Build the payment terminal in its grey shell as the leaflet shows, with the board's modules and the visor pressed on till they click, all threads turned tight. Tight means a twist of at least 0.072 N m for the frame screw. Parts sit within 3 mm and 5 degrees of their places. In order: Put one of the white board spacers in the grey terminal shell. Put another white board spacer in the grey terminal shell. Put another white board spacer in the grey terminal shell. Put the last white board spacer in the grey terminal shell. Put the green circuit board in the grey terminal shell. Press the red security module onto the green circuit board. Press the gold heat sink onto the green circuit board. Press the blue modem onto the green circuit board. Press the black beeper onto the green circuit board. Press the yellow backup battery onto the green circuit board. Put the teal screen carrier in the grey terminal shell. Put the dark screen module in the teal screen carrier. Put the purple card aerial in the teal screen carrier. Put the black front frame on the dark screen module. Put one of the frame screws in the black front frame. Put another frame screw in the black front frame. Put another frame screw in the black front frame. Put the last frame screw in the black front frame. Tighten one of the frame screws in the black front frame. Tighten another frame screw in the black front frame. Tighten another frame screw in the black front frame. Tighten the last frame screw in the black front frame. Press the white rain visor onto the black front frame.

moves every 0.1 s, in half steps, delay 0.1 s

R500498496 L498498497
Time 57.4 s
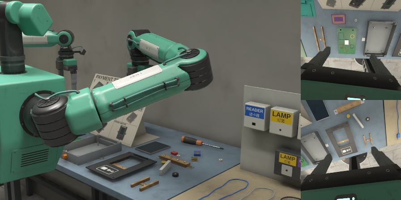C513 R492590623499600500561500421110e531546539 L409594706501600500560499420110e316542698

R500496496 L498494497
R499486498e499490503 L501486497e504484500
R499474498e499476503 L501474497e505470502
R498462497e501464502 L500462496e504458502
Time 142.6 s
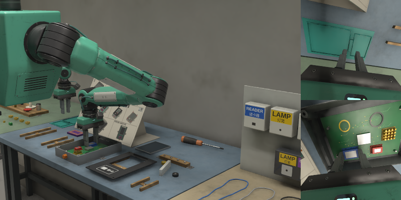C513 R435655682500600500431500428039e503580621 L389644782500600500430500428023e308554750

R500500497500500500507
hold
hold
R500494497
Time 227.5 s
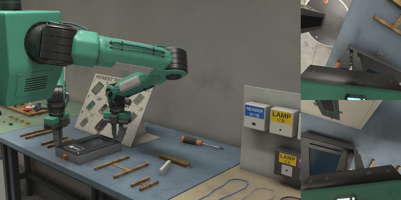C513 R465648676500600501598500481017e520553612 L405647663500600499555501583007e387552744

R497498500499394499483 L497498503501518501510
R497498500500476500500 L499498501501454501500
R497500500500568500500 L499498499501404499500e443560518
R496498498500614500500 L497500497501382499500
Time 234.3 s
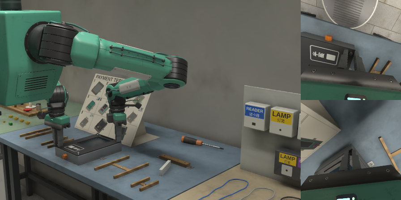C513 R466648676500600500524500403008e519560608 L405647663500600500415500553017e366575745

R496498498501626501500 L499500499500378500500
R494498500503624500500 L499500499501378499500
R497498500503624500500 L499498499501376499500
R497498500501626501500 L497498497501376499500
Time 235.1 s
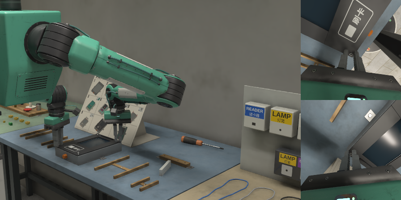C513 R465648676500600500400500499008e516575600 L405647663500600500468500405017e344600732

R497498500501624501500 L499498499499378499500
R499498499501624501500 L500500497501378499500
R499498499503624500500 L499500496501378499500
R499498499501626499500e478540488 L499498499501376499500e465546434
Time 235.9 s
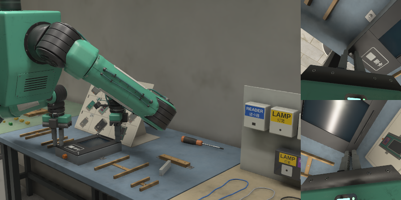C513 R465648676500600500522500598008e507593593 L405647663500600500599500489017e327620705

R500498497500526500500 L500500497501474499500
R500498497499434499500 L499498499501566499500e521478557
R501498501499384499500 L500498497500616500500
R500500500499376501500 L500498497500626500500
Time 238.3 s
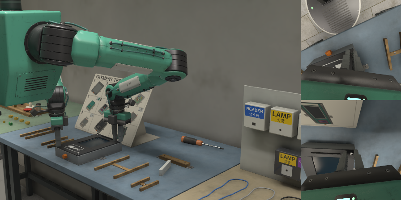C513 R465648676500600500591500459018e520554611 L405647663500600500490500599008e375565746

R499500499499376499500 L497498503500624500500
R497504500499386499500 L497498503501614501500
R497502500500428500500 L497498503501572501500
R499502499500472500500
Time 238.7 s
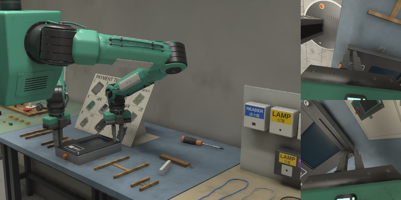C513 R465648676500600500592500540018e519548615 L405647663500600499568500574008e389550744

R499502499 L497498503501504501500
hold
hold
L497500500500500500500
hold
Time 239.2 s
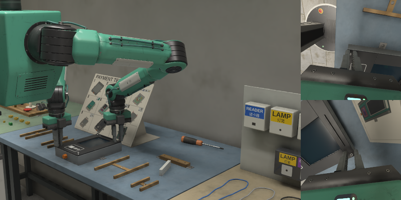C513 R465648676500600500589500546018e519547615 L405647663500600499572501570008e391548743

hold
hold
L499500499500500500500
hold
hold
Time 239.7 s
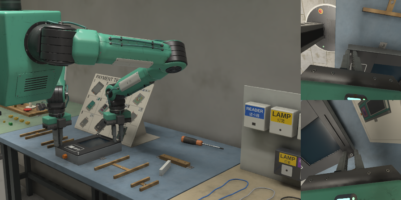C513 R465648676500600500589500546018e519547615 L405647663500600499573501569008e391547743

hold
R499502499500510500482 L497498500501488499510
R499498499500550500500 L499498501503446500500
R499496499500596500500 L499498501503402500500
R497496497500620500500 L497500500501380499500
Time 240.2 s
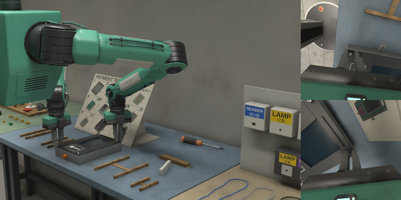C513 R466648676500600500594500533008e519548615 L405647663500600500561500579018e389550744

R496496496500626500500 L497498497501376499500
R494496497501628501500 L497498497501376499500
R494496497501626501500 L499500496501376499500
R494496497501628501500 L497500497500376497500
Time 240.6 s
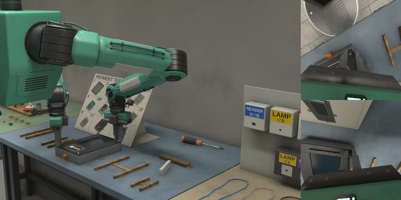C513 R466648676500600500586500449008e520555610 L405647663500600500478500598018e376564746

R494496497501626501500 L499500499500376497500
R493496498501628501500e496532484 L499500499501376499500
R493496498501626501500 L497500497500376500500
R494496500501626501500 L499500499501378499500
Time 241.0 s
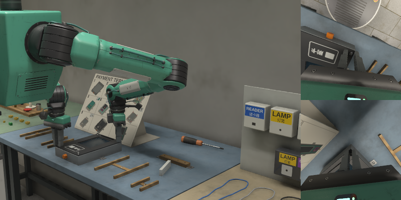C513 R466648676500600500513500401008e519562607 L405647663500600500410500543018e362579744

R494496500501626501500 L499500499501376499500
R494496500503626500500 L499498499501376499500
R494496500503628500500 L497498497500376500500
R496496501503628500500 L497500497501376499500
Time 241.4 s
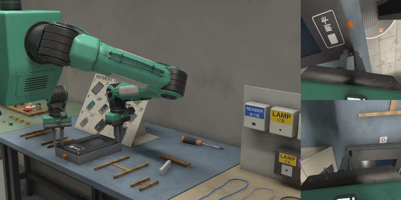C513 R466648675500600499431499428008e518569603 L405647663500600500410500456018e351591738

R496496501503628500500 L499500499501376499500e456548462
R497496503503628500500 L499498499500376497500
R497496503501628499500 L499498499500376497500
R499496501501628499500e483538488 L499500499500376500500
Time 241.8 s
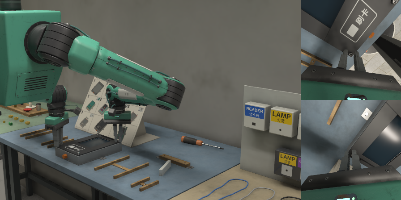C513 R465648675500600500400500509008e515578598 L405647663500600500478500402018e341602730

R499496501501626499500 L500500497500378500500
R500496500503626500500 L500500497501376499500e464546438
R501496501503626500500 L499498499501376499500
R500496500501628499500 L499498499501376499500
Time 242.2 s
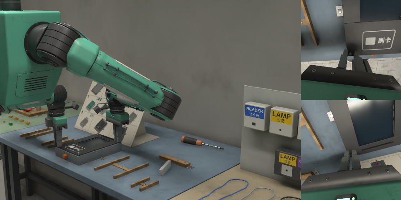C513 R465648676500600500445500584008e511586595 L405647663500600500563500422018e333613717

R501496499500626500500 L500500497500376500500
R501496499500624500500 L500498497501378499500e473540416
R503496497501608499510 L500498497503394500482
R503496497501524499500 L500498497501476499500
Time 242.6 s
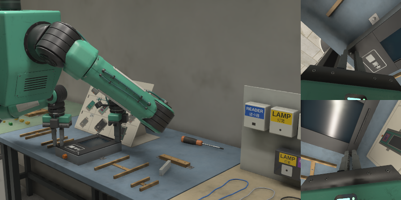C513 R465648676500600500533500594008e505596592 L405647663500600500600500502018e325622700

R500496497500434500500 L500500497500566500500
R499498499499384499500 L500500500500616500500e531458594
R500500500499378499500 L501500499500624500500
R500498497500376500500 L501500499500628500500
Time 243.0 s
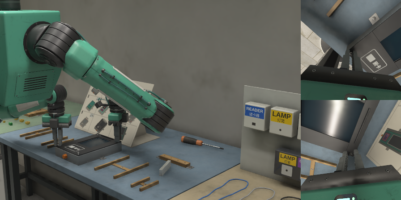C513 R465648676500600500510500599018e507594593 L405647663500600500598500479008e327620705

R497498497499374501500 L501500499500628500500
R499498499500376500500 L501500499500626500500e543448575
R500498500500378500500 L501500499500624500500
R500498497500376500500 L501500499500626500500
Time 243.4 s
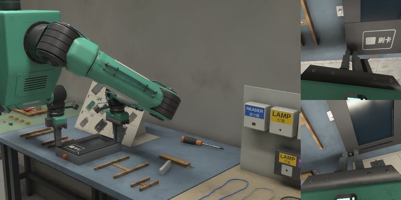C513 R465648676500600500428500569018e512584596 L405647663500600500544500410008e335610721

R500498497499376499500e519454520 L501500499500626500500
R499498499499378499500 L501500499500624500500
R499498499499378501500 L500500497500626500500
R499498499499376501500 L500500497500628500500e551440545
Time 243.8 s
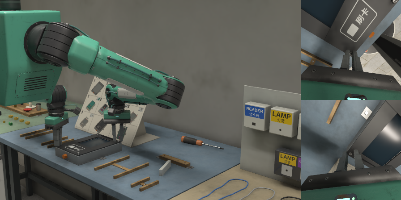C513 R465648676501600500401501487018e516575600 L405647663500600500457500410008e344599732

R500498497500376500500 L500500497500626500500
R499498499500376500500 L499500499499624501500
R497498497500378500500 L499500499499624501500
R499496499500378500500 L499500499500624500500
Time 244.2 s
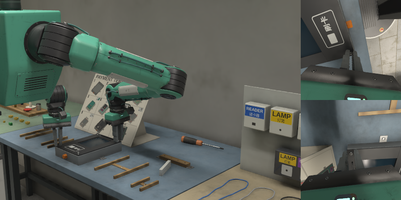C513 R465648676500600500449500414018e518567604 L405647663500600500402500479008e354587740

R499498499499376499500 L499500499500622500500
R499498499499376499500e504460524 L499500499501622501500
R499498499499376499500 L497500500501624501500
R499498499500378500500 L497500500500624500500
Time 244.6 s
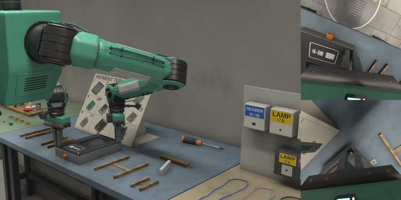C513 R465648676500600500536500407018e519560608 L405647663500600500423500563008e366575745

R499498499499376501500 L497500500500624500500
R499498499497374500500 L497500500501624501500
R497498500499376499500 L496500501501624501500
R497498500499376499500 L496500501501624501500
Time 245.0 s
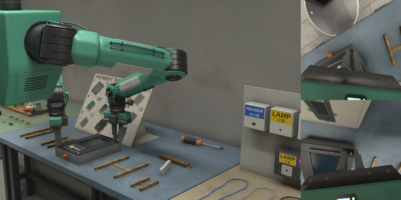C513 R465648676500600500595500469018e520553612 L405647663501600500501500600008e378561746

R497498500500392500482 L497500503501606501510
R499498499500476500500 L497500503501524501509
R497498497500566500500e502512493 L499498501500434500500
R496498498500614500500 L496500498500386500500
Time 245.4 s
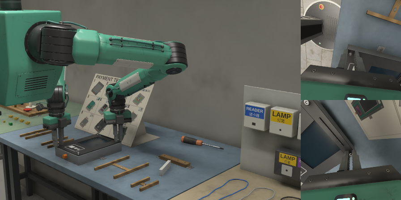C513 R466648676500600500595500530008e519549614 L405647663500600500559500581017e389550744

R496498498501624501500 L496500498501376499500
R494498497501624501500 L499498496501378499500
R494498497501626501500 L499498496501376499500
R494498497501626501500 L499500499501376499500
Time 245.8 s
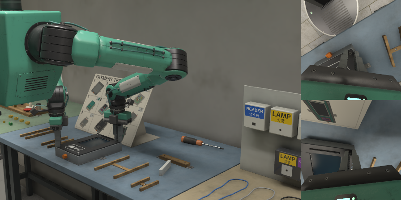C513 R466648676500600500586500449008e520554611 L405647663500600500478500598017e375565746

R494498497501626501500 L499500499501376499500
R493498498501628501500 L499500499500376500500
R494498500501628501500 L497500497500374500500
R494498500503624503500e495532483 L497500497501378499500
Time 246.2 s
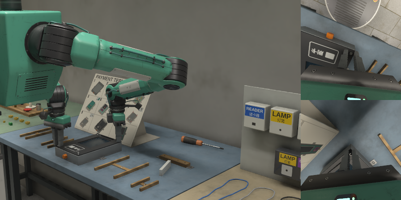C513 R466648676501600500512499401008e519562607 L405647663500600500410500543017e362579744

R494496500503624503500 L499498499501378499500
R494496500501624501500 L499498499501378499500
R496496501503624500500 L499500499501378499500
R496496501503624500500 L499500499501378499500e456550465
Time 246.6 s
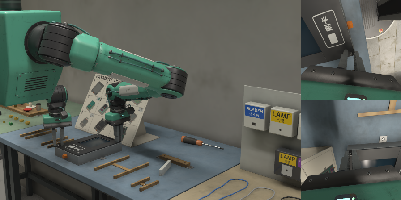C513 R466648676500600499430500429008e518569603 L405647663500600500410500456017e351591738

R496496501503626500500 L499500499501376499500
R496496501503626500500 L499500499501378499500
R499496501503624500500 L497500497500378497500
R499496501503624500500 L500498497500378497500e460546449
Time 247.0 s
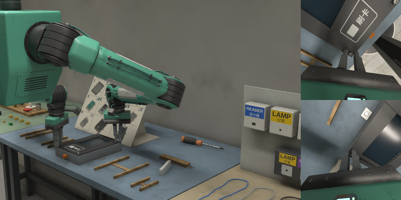C513 R465648675500600499401500511008e515577599 L405647663500600500479500402017e341602729

R499496501503626500500 L500498497500378500500
R500496500503626500500 L500500497500376500500
R500496500503624500500 L499500499501376499500e462546434
R500496500503624500500e476538487 L499498499501376499500
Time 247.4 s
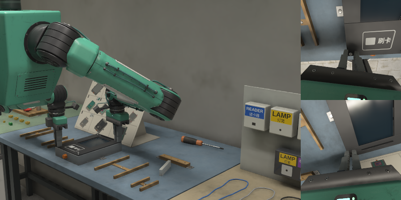C513 R465648676500600500447500584008e511587595 L405647663500600500563500422017e333613717

R501496499501624501500 L500498497501378499500
R501496499500624500500 L500498497500378500500
R501496499500614500500 L500500497500386500500e476538413
R502496496500574500500 L500500497501426499500
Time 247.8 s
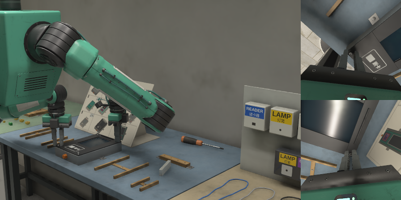C513 R465648676500600500533500594008e505596592 L405647663500600499600500501017e325622700

R502496496500530500500
L499498499501496499500
hold
R500498497500500500500
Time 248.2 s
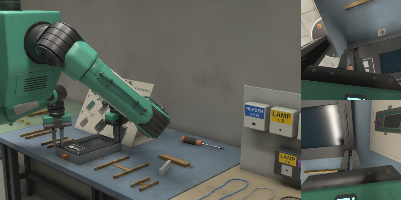C513 R465648676499600500562500578008e502599591 L405647663500600500594500534017e323625693

hold
hold
hold
R500498497500448497510 L501498499501550501483
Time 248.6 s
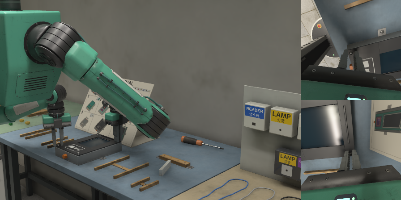C513 R465648676499600500563500578008e502599591 L405647663500600500594500534017e323625693

R502496496500398497509 L501498499501600501500
R500498497499374499500 L500500500500624500500e535456599
R499500499499376499500 L497500500499624501500
R499498499499374499500 L497498500499624501500
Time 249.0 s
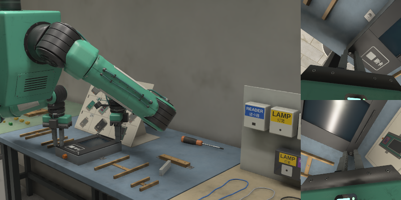C513 R465648676500600500499500600017e507593593 L405647663500600501594501467009e328620705

R497498497499374499500 L501498499500624500500
R497498497499374501500 L501498499500626500500e543448572
R499498499499378501500 L501498499500624500500
R500498500500378500500 L501498499500622500500
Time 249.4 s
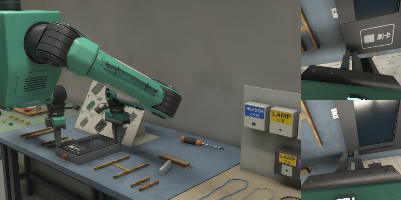C513 R465648676500600500421500561017e512584596 L405647663500600500532500405008e335610721

R499498499500376500500 L501498499500624500500
R499498496500376500500 L501498499500624500500
R499498499500378500500e516456520 L500498497500624500500e551442548
R499498499500376500500 L500498497500624500500
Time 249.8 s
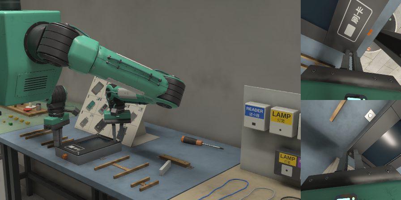C513 R465648676500600500403500476017e516576600 L405647663500600500446500416008e344599732

R499498499499376499500 L500498497500624500500
R497498497499378499500 L500498497500622500500
R499496499500376500500 L499498499500624500500
R499496499499378501500 L499498499501622501500
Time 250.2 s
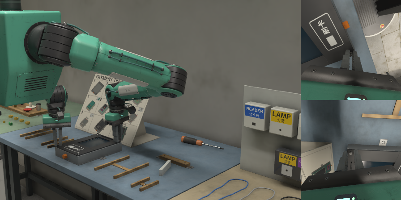C513 R465648676501600500459500409017e518567604 L405647663500600500401500490008e354587740

R500498497499376499500 L499498499501624501500
R499498499499376499500 L499498499500624500500
R499498499500378500500 L499498499501624501500
R499498499500378500500 L497498500501622501500
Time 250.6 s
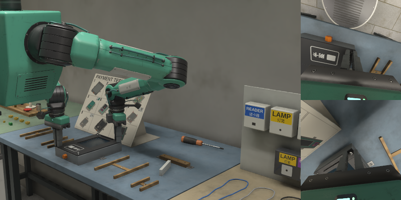C513 R465648676500600500546500411017e519560608 L405647663500600500430501572008e365575745

R499498499499376499500e499464523 L497498500501622501500
R497498500499376499500 L497498500501624501500
R497498500499378499500 L497498500501624501500
R499498499499378499500 L496498501501622501500
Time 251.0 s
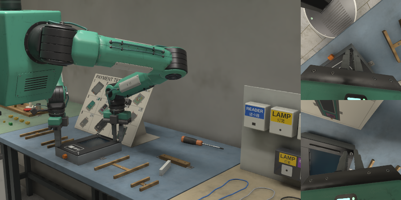C513 R465648676500600500598500480017e520553612 L405647663500600500512500599008e378561746

R499498499500390500483 L497498503501608501510
R499498499500476500500 L497498503501524501509
R497498500500568500500e500514494 L499498501503434500500
R496498498500616500500 L496498498500386500500
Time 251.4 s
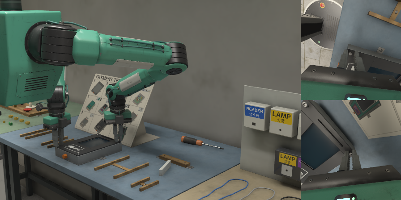C513 R466648676500600501597500523008e519548614 L405647663500600500553500585017e389550744

R496498498500624500500 L496498498501376499500
R496498498501626501500 L497500497501376499500
R496498498501628501500 L499500496501374499500
R496498498503626503500 L500500497501376499500
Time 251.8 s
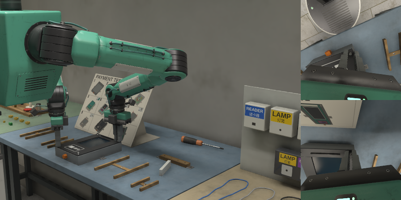C513 R466648676501600500579499439007e520554611 L405647663500600500467500594017e375565746

R496498498501626501500 L499500499501376499500
R496498498501626501500e496534484 L499500499501376499500
R496498498501626501500 L499498499501376499500
R496498498501626501500 L499498499501376499500
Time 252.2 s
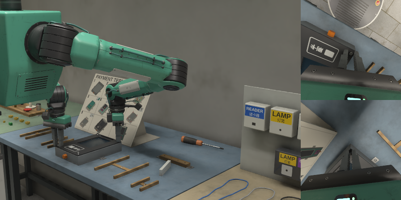C513 R466648676501600500502500400007e519561607 L405647663499600500405499533017e363579744

R496498498501626501500 L499500499501378499500
R497498500503626500500 L497500497501378499500
R497498500503626500500 L499500496501376499500
R497498500503624500500 L500498497500378497500e456548468
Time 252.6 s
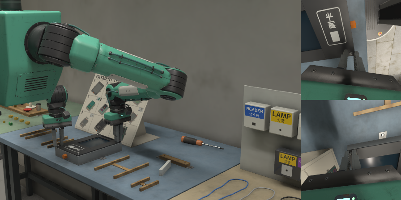C513 R466648676501600499423500437007e518569603 L405647663499600500415500447017e351591738

R497498500501626501500 L499500499501376499500
R497498500501626501500e486536483 L499500499501376499500
R497498500503626500500 L500500497500376500500
R499498499503628500500 L500498497500376497500
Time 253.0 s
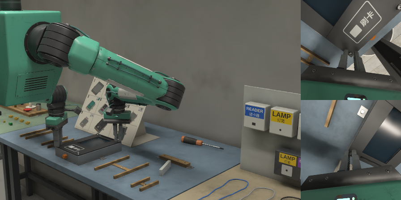C513 R465648676500600499402500521007e515577599 L405647663500600500489500401017e342602730

R499498499503626500500 L499500499501376499500
R499498499501624501500 L499500499501376499500e462548439
R499498499500624500500 L500500497501376499500
R499498499500624500500 L500498497501378499500
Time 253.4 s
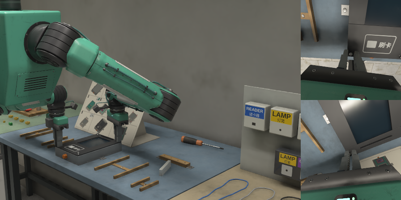C513 R465648676500600500456500590007e511586595 L405647663500600500572500430017e333613717

R500498497501624501500 L499498499500376500500e467542421
R500498497501624501500 L499498499501378499500
R500498497500616500500e471536489 L500500497501384499500
R500498497500576500500 L499500496501426499500
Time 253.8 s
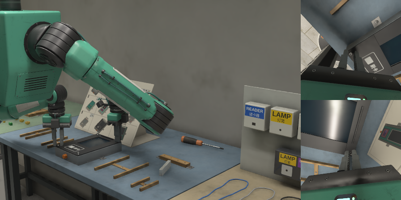C513 R465648676500600500543500590007e505596592 L405647663500600500599500512017e326622701

L500500497501472499500
hold
L501498499500500500500
hold
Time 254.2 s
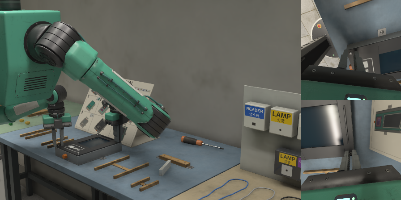C513 R465648676500600500562500578007e503599591 L405647663500600500594500534017e323624692

hold
R500498497499454499510 L499498499500544500483
R500498497499406499500 L499498499500588500500e523472577
R499498499499386499500 L500498500500608500500
